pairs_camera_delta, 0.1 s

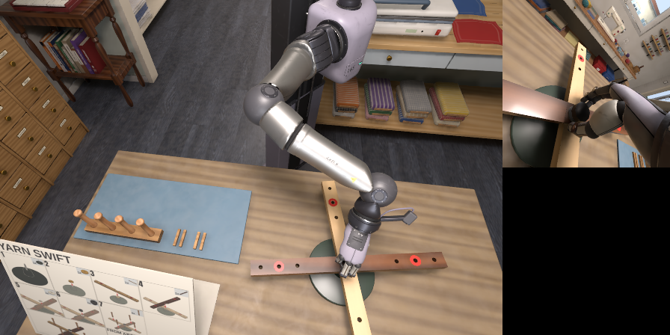R 232 220 636, 5 55 83, -44 76 -48, 40, tips 13 13 105, 20 66 106, 6 65 105, -9 34 55. Base. Camera 756, -5 -56 -83

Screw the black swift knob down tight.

position x=+1 y=-1 z=+1 rotation rx=-2.2 ry=-21.3 rz=-32.0 grip=+1 thumb thumb_x=+0 thumb_y=+0 thumb_z=+0 index index_x=+0 index_y=+0 index_z=+0 middle middle_x=+0 middle_y=+0 middle_z=+0 ring ring_x=+0 ring_y=+0 ring_z=+0 | base forward=+0 left=+0 turn_left=+0.0
